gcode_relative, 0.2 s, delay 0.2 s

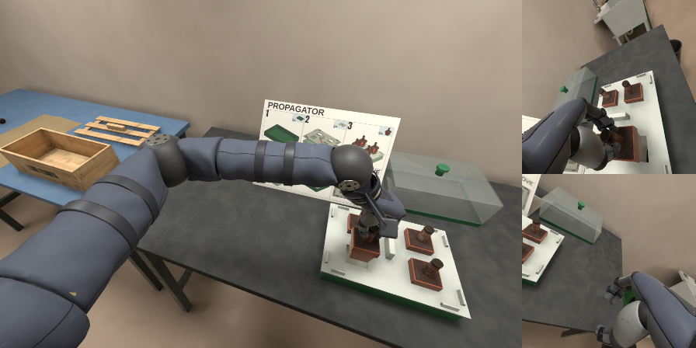R 240 -521 222, 0 0 -100, 91 -42 0, 40, tips 15 19 124, 24 74 125, 6 74 125, -10 40 66, -21 39 60. L 442 -176 167, 1 0 -100, -35 94 0, 13, tips 16 -32 124, 24 -59 125, 6 -60 125, -10 -43 55, -22 -42 51. Base. Head 11 43. Camera 132 15 598, 71 13 -69, 18 -98 0

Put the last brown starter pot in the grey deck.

T2 G91 G1 X0.2 Y-0.3 Z-8.4 A-0.5 B-0.1 C-0.5 S0.0
